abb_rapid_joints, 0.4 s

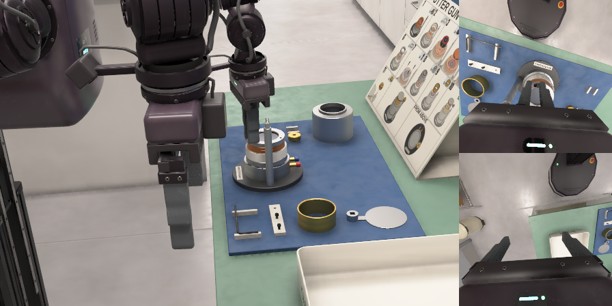R joints 14 136 -16 115 -72 41 109, 336 -466 314, 0 0 -100, 0 100 0, 110. L joints 120 31 -132 123 -55 9 -168, 384 135 109, 0 0 -100, -28 96 0, 16. Torso joints 787. Base. Camera 426 -1080 672, -6 89 -44, 100 4 -7
T_ROB_R: MoveAbsJ [14.3,135.7,-15.5,114.8,-71.6,40.8,109.3], vmax, fine, tool0;
T_ROB_R: g_MoveTo 110.0;
T_ROB_L: MoveAbsJ [120.4,30.7,-132.2,123.1,-55.1,8.8,-168.1], vmax, fine, tool0;
T_ROB_L: g_MoveTo 16.0;
Set_torso [786.7];
Set_base [0.0,0.0,0.0];

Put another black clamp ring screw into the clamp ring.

T_ROB_R: MoveAbsJ [14.4,135.7,-15.6,114.8,-71.6,40.8,109.2], vmax, fine, tool0;
T_ROB_L: MoveAbsJ [121.0,30.8,-130.3,124.1,-56.6,9.3,-160.9], vmax, fine, tool0;
T_ROB_L: g_MoveTo 16.5;
